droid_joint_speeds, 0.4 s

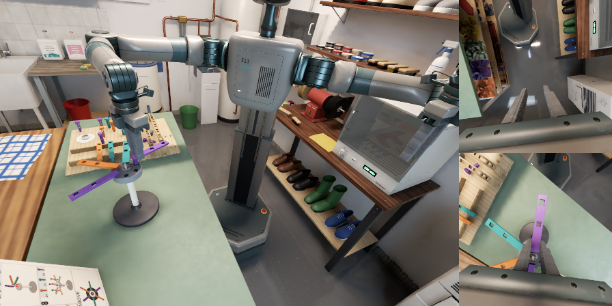R joints 93 47 -92 105 92 -89 76, 594 -261 1132, 0 0 -100, 30 95 0, 21. L joints 104 93 -77 119 -77 115 -106, 362 553 1272, -1 0 -100, -70 71 1, 44. Torso joints 861. Base. Camera 1021 192 1595, -76 -23 -60, -36 93 10

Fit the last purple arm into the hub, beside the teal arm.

[-0.02, 0.00, 0.00, 0.00, -0.02, 0.01, 0.00, 0.90, 0.00, 0.00, 0.00, 0.00, 0.00, 0.00, 0.00, 0.66, 0.000, 0.000, 0.000, 0.000]
